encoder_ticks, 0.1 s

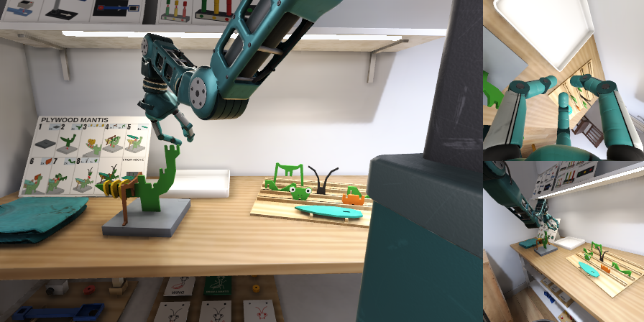R joints -32 44 78 4 -107 106, 581 219 974, 35 -46 -82, 11 -85 52, 26, tips 0 -21 153, 19 11 152, -18 11 152. Torso joints 675. Base. Camera -142 180 1073, 95 -18 -24, -19 -98 0
1687,2552,2936,2088,836,3255,26,0,-21,153,19,11,152,-18,11,152,675,0,0,2048

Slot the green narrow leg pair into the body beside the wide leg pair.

1739,2562,2906,2051,875,3299,26,0,-21,153,19,11,152,-18,11,152,675,0,0,2048
